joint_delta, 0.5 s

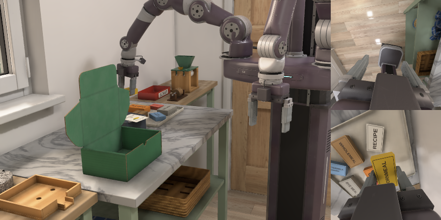R joints 75 63 -3 80 -3 33 -80, 190 -699 111, 0 -13 -99, 13 -98 13, 56. L joints -8 24 25 111 0 20 8, 389 140 154, 0 0 -100, 0 -100 0, 94. Torso joints 773. Base. Camera 1401 679 503, -70 -66 -26, -68 73 -2

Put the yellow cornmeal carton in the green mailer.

R374351585719438378877496 L499500500500501500500500
